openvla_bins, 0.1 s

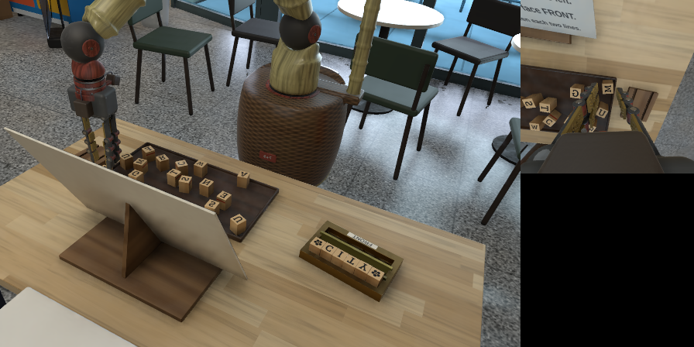R -382 -44 1013, -7 80 59, -96 -22 18, 37. Base. Camera 668, 7 -81 -59

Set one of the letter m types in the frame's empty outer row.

127 131 131 128 128 128 72 128 128 128
